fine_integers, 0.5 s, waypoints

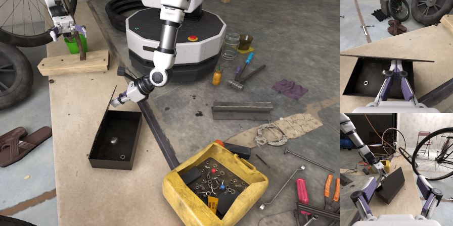R 552 -226 354, 63 78 -7, 78 -62 7, 96. L 650 -5 174, 27 -76 -59, -94 -34 1, 0. Camera 1151 399 713, -68 -25 -69, -36 93 2
55169,-22639,35371,-17441,-9139,-16844,9600,64977,-540,17376,19733,-13821,10022,0

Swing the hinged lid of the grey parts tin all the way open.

55195,-22568,35411,-17461,-9156,-16835,9600,66923,-7207,18655,20622,-14458,8927,15
